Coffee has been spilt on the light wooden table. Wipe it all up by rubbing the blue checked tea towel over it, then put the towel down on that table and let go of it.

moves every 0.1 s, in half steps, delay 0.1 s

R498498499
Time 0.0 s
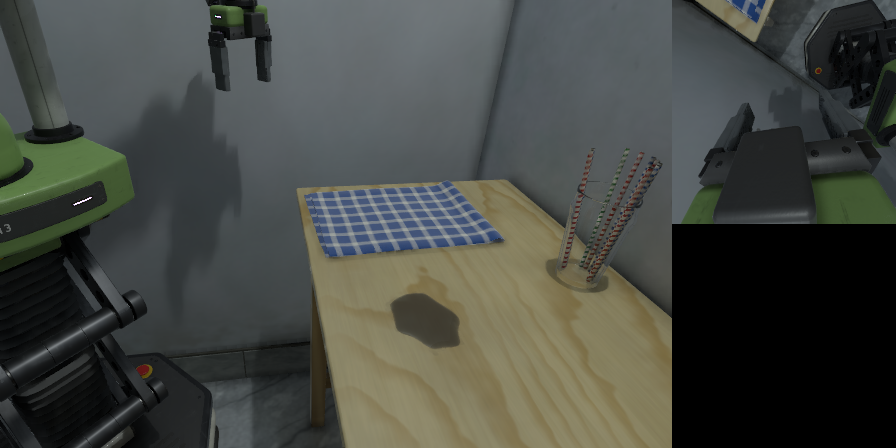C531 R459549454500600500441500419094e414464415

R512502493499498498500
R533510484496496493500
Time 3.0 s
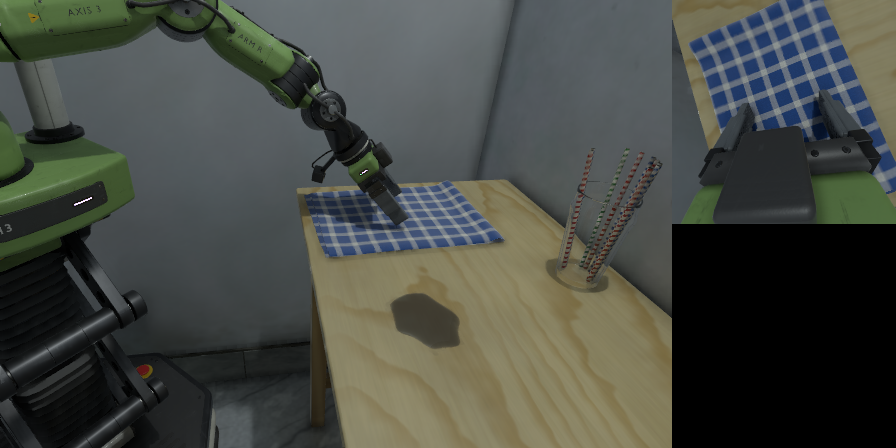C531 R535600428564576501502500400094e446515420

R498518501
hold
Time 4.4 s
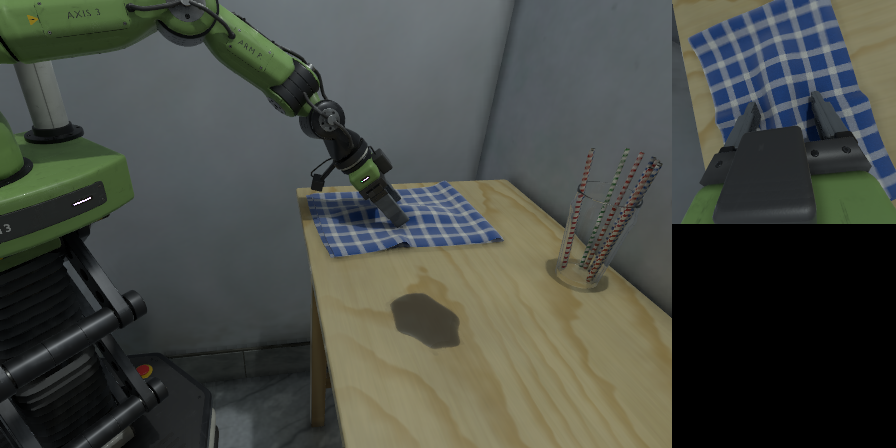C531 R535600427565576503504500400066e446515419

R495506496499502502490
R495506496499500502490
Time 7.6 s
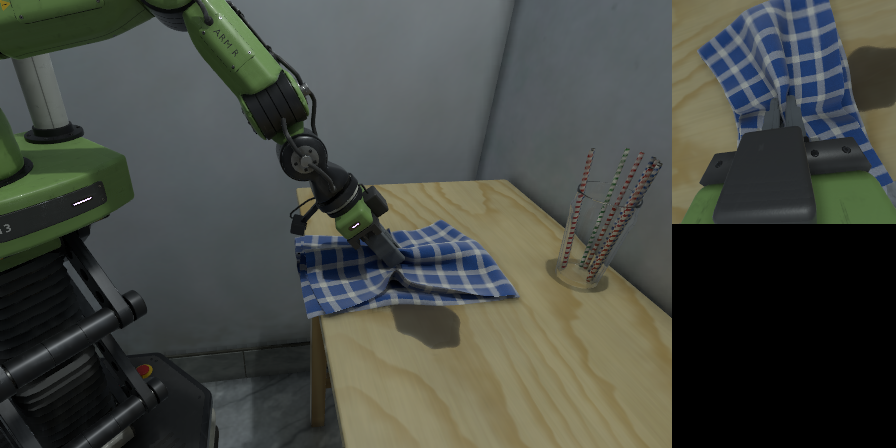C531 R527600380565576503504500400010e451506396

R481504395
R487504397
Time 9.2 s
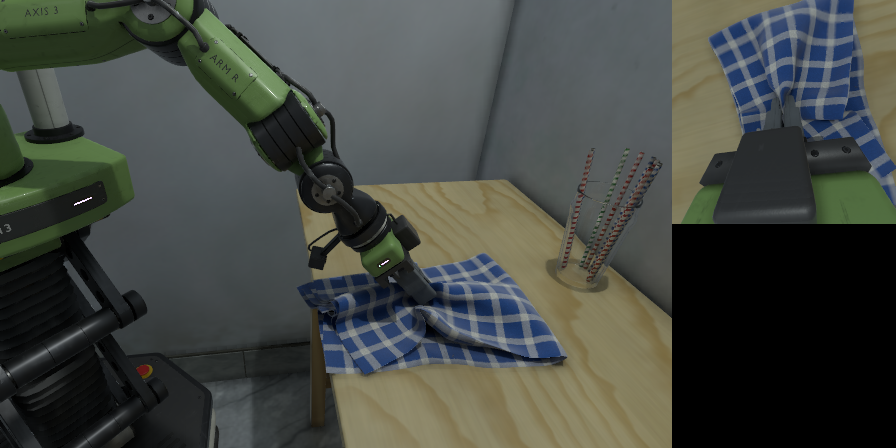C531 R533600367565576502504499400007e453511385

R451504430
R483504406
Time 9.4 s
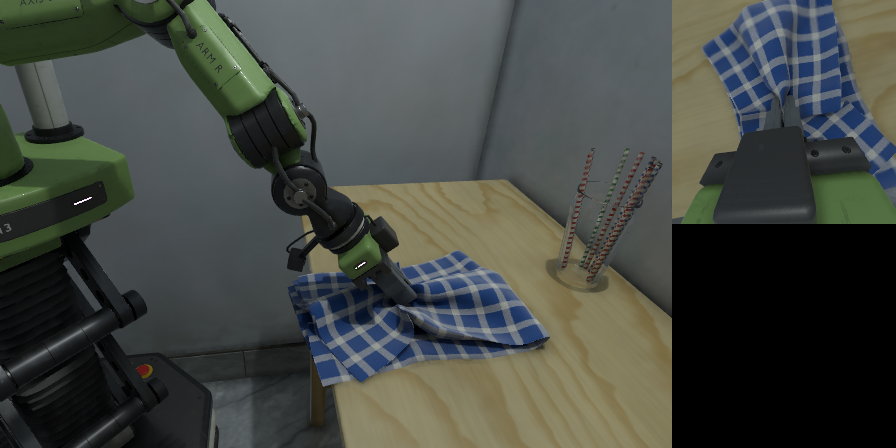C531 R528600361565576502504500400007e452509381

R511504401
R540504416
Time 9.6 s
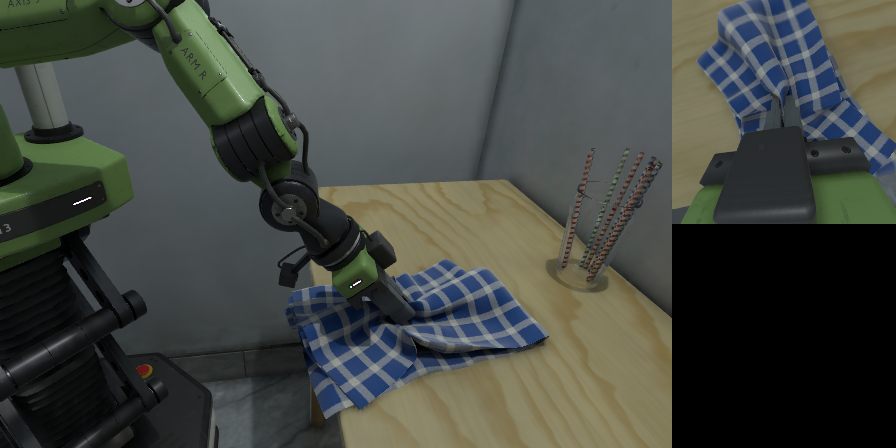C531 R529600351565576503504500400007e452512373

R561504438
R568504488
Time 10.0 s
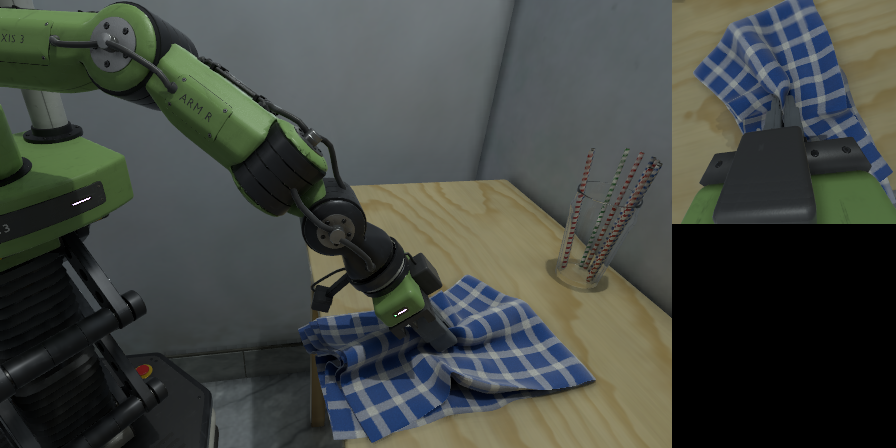C531 R542600347564577502504500400007e451525365

R509502594
R478504596
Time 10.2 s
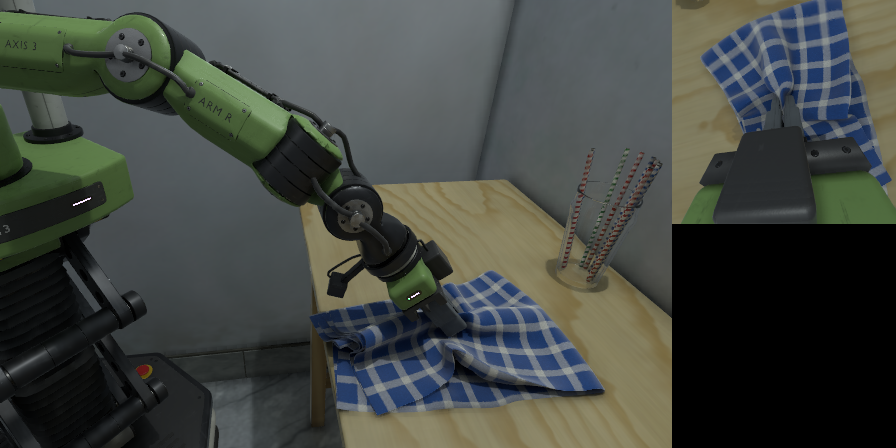C531 R543600356565576502504500400007e453523372

R450504582e503442588
R427504546e498446566
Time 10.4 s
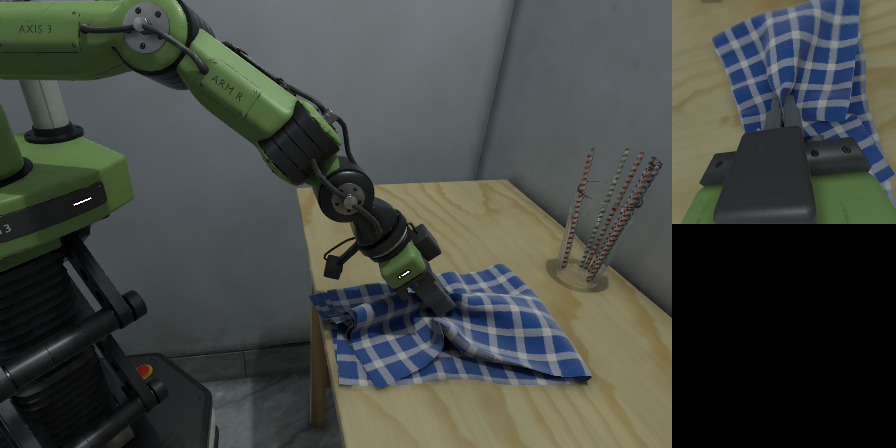C531 R539600365565576502504499400007e453516381

R418502504
R436504455
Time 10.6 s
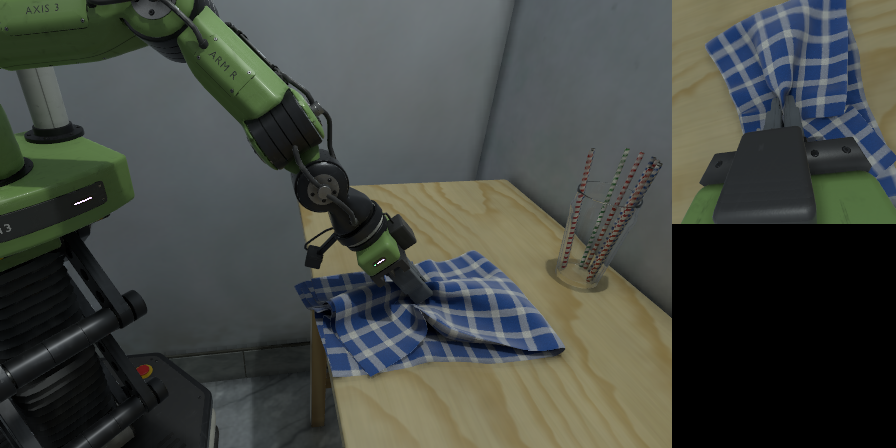C531 R531600366565576502504499400007e453511385

R462504421
R494504403
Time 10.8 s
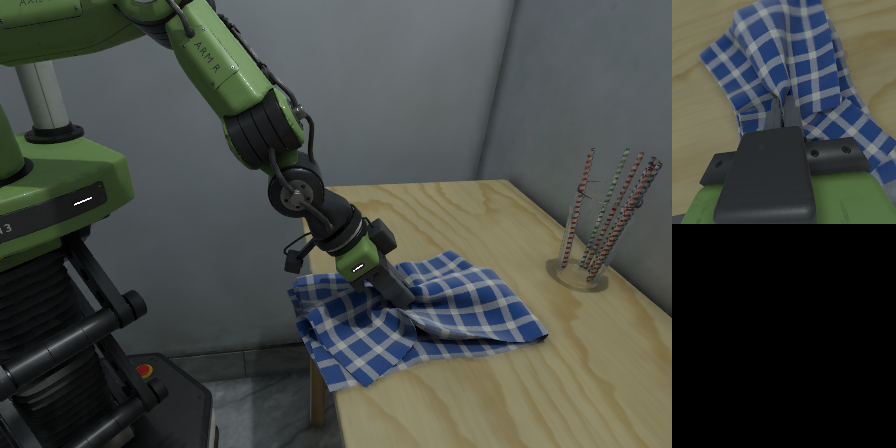C531 R528600359565576503504500400007e452510380

R518504405
R548504424
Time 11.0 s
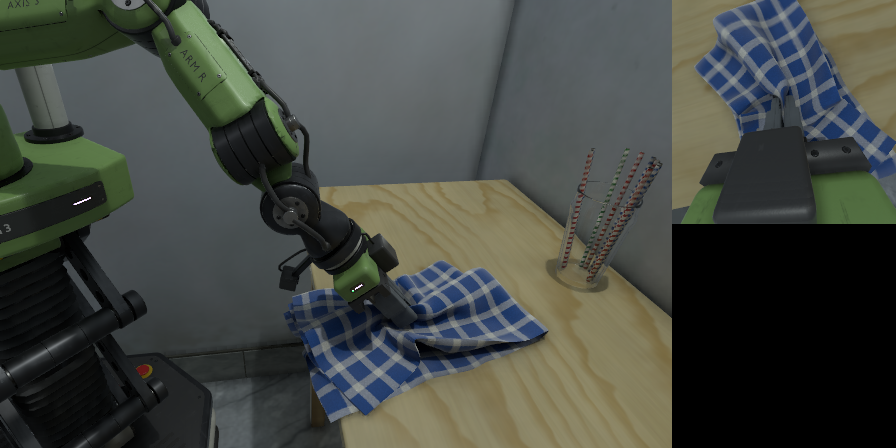C531 R529600350565576503504500400007e452513373

R567504452
R568504502
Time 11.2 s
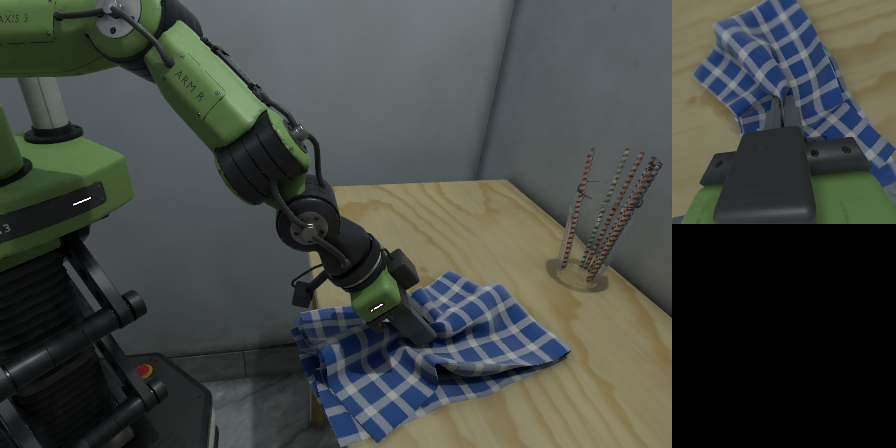C531 R538600345564577503504500400007e451521366

R553502548
R528502585
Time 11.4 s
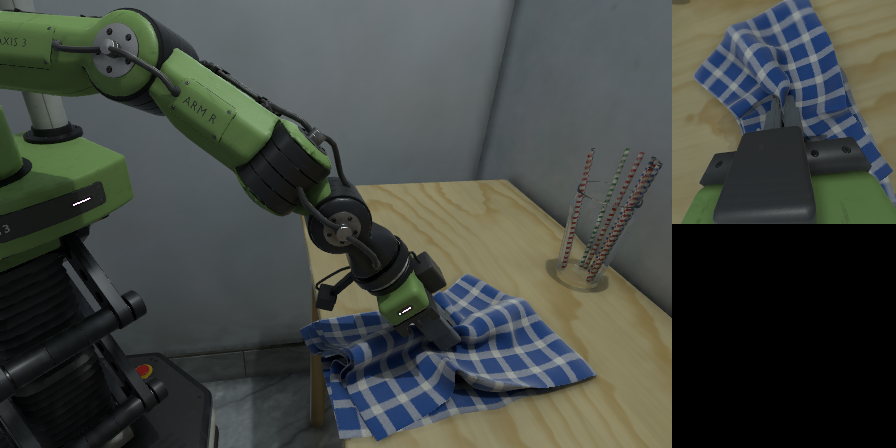C531 R542600348564577502504500400007e452526366

R504502599
R490504605
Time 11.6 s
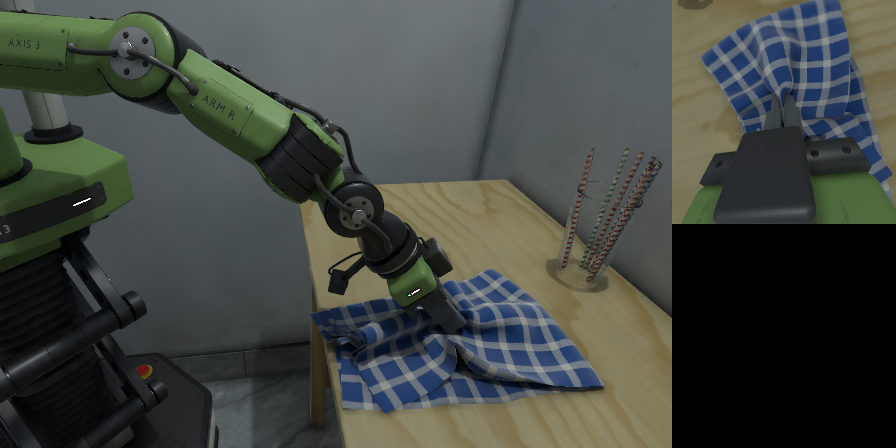C531 R543600358565576502504499400007e453523373

R484504603
R486504604
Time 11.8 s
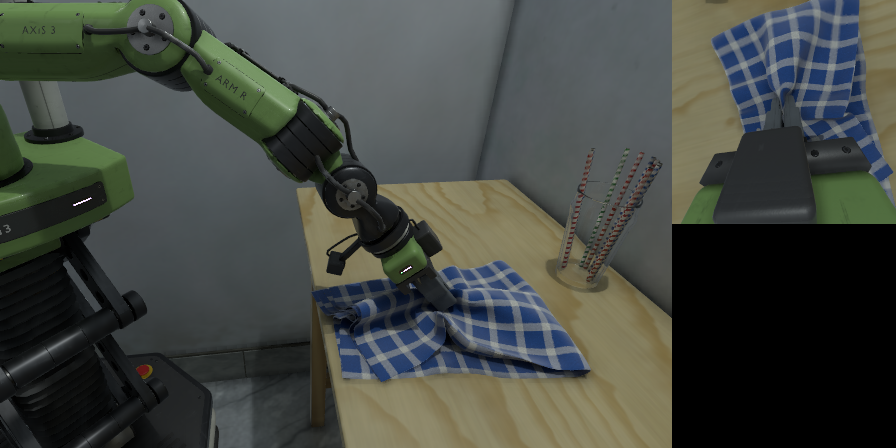C531 R542600368565576502504499400007e454519382

R490504605
R491504606
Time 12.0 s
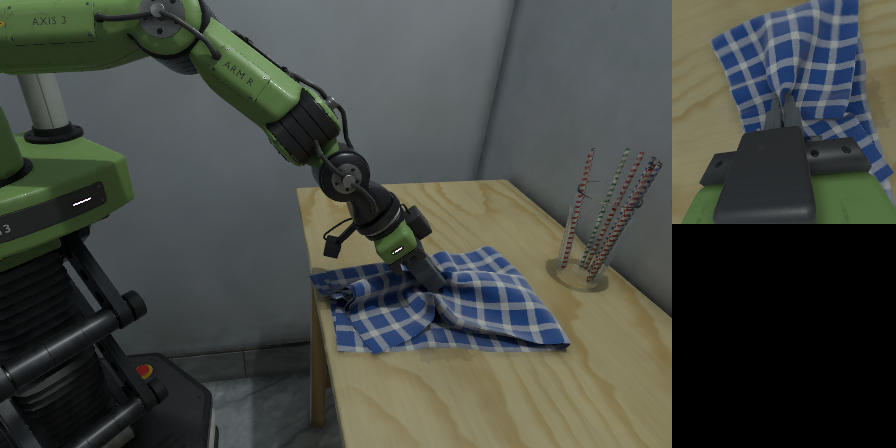C531 R541600378565576502504499400007e453516390

R491504606
R491504606
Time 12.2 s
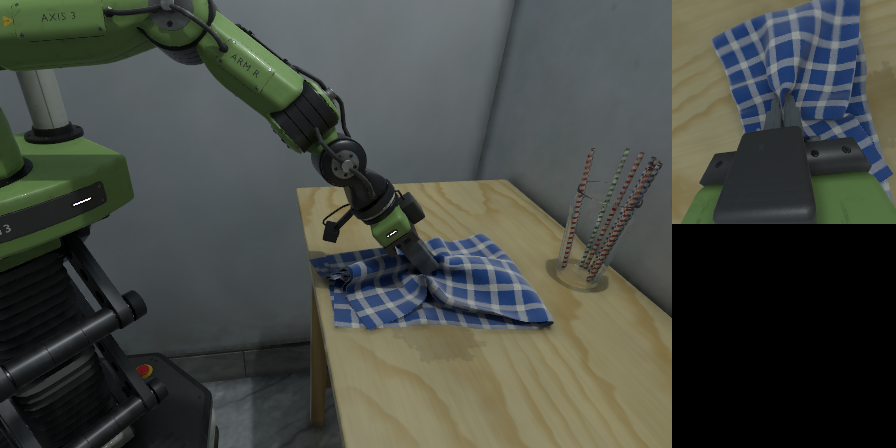C531 R541600389565576502504499400007e453515396

R491504606
R492504604
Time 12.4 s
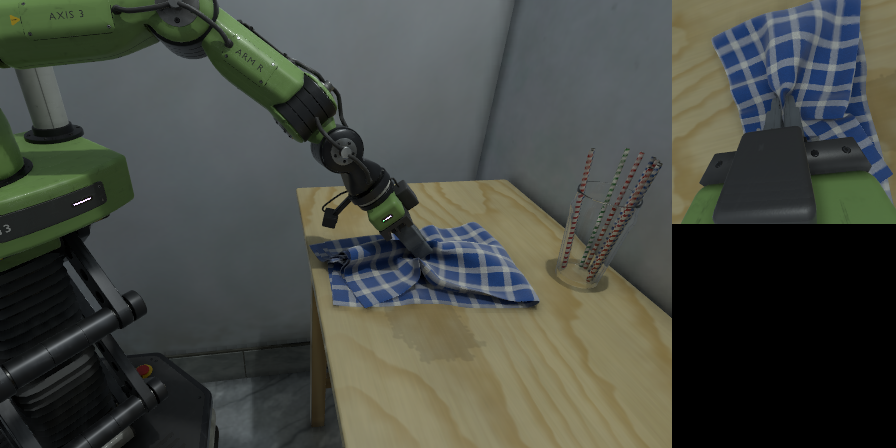C531 R541600399565576502504499400007e452515403

R493504602
R491504585
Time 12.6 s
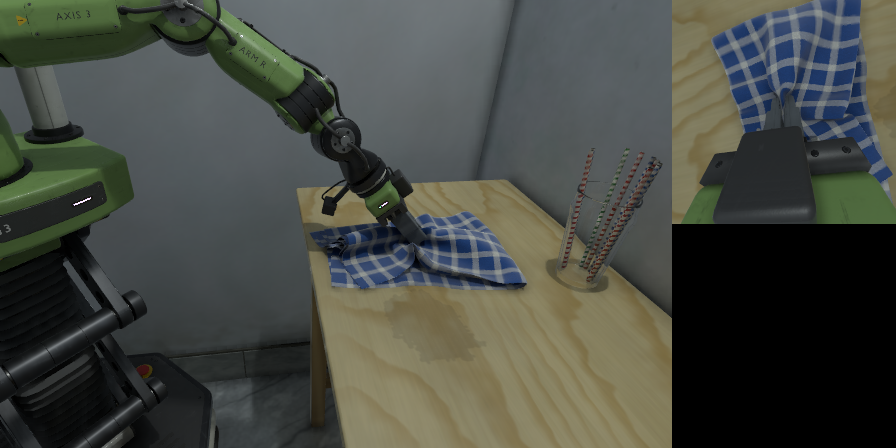C531 R540600409565576502503499400007e450516408

R492504566
R494504538
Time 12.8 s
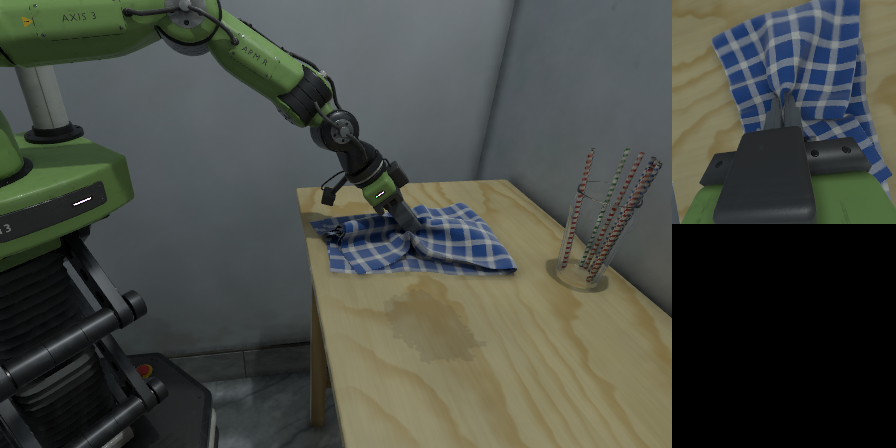C531 R540600415565576502503499400007e449517412

hold
hold
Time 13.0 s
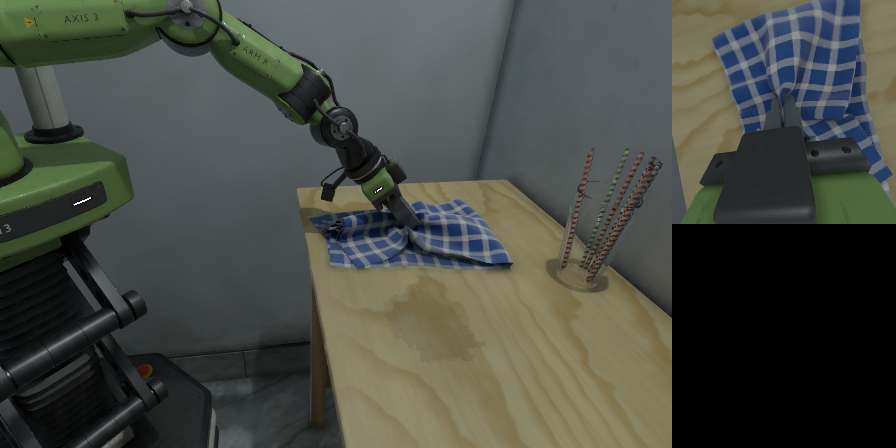C531 R540600417565576502503499400007e449517413

hold
R495502505501500502540
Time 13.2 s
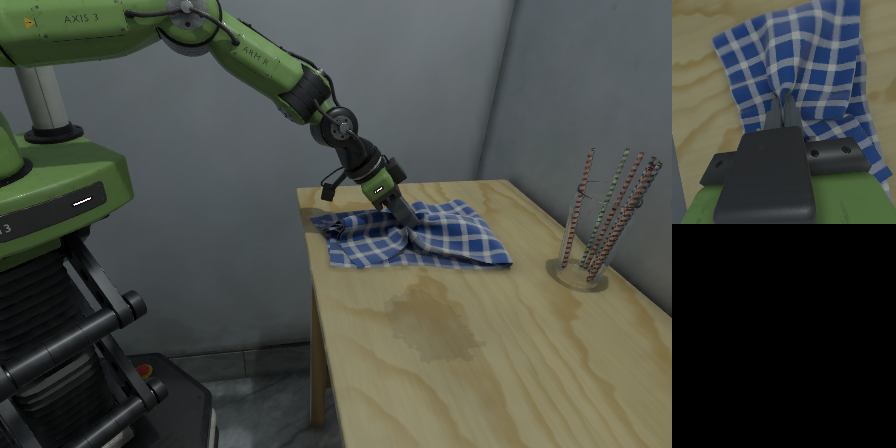C531 R540600417565576502503499400007e449517413

R495500505501500502540
R496496505502500501540
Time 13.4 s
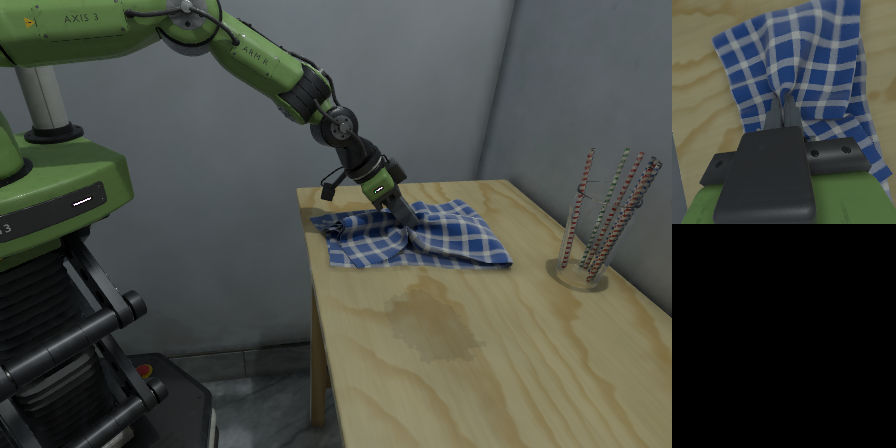C531 R540600417564576502503499400007e449517412

R495492505502500501540
R495490503502500501540
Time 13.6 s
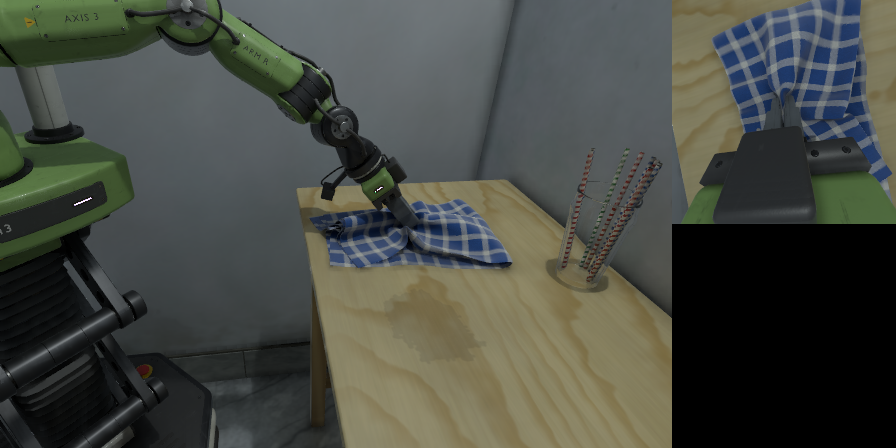C531 R539600418564577502504500400021e449516413

R498488499500500500540
R496484499500500500540
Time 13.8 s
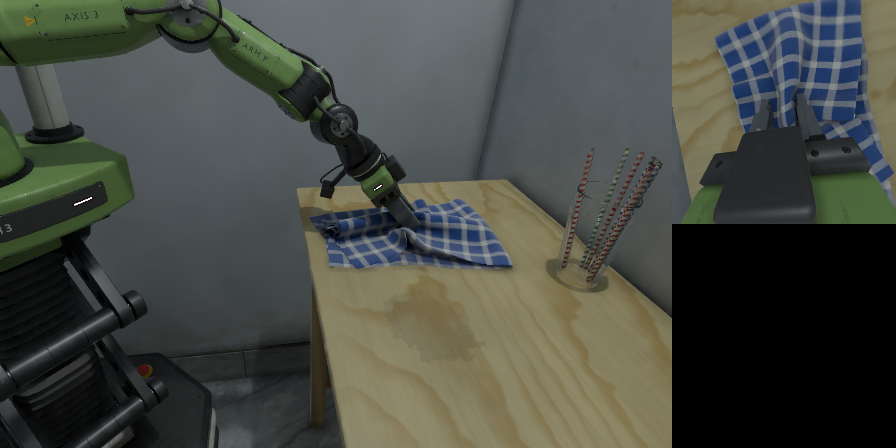C531 R539599418564577502504500400047e449516413

R484472500500500500540
R466456497500500500540
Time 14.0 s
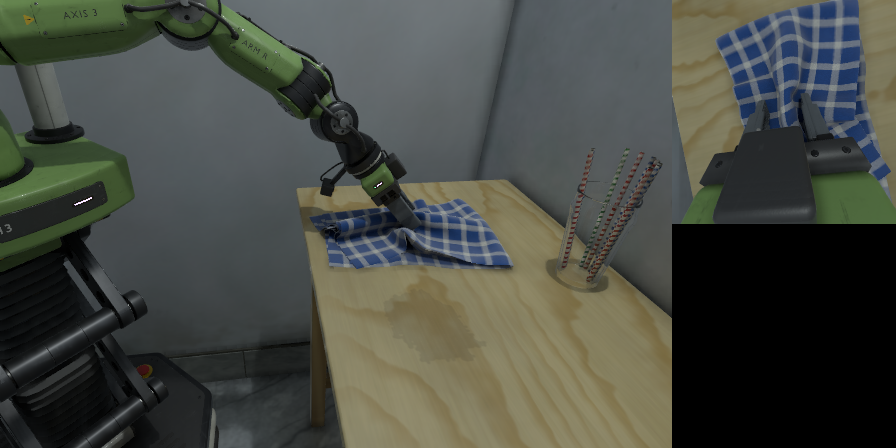C531 R538597418564577503504500400052e448513413

R448438492500500500540
R436424482500500500527
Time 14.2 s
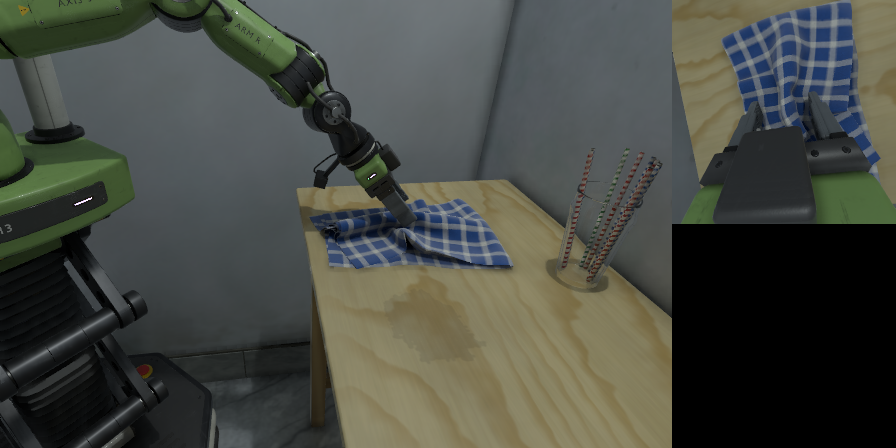C531 R533591417564577503504500400081e445504414

R433422465
R438426446
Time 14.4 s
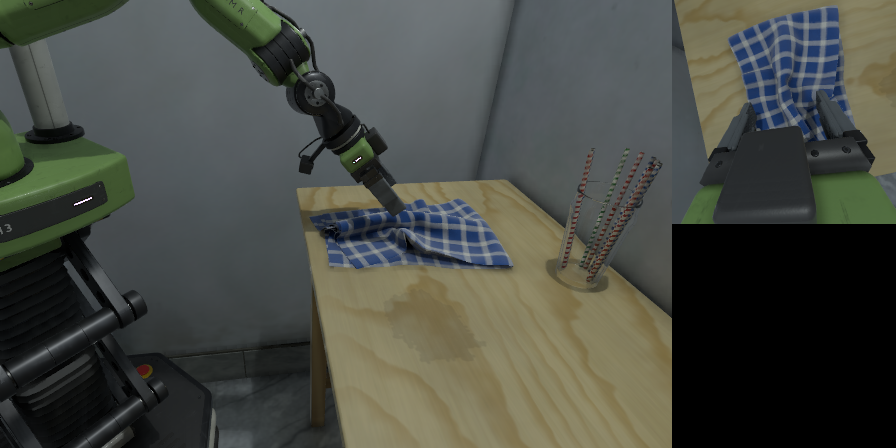C531 R526583414565576503504500400094e441493414

R445434429
R452442425
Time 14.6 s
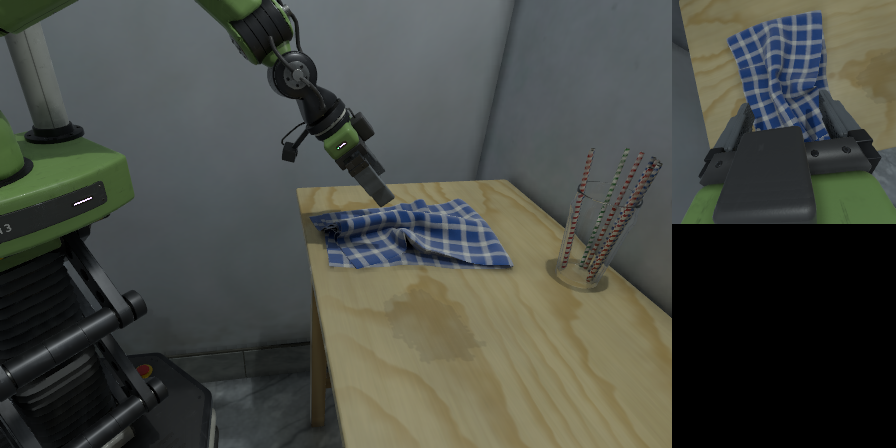C531 R521576407565576503504500400094e438485410

R462456435
R474468453
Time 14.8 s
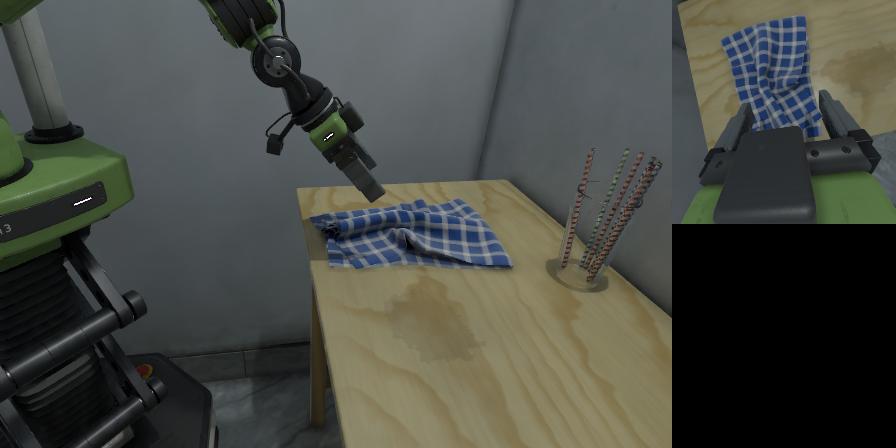C531 R517571400565576503504500400094e435479406

R486484477
R494492492
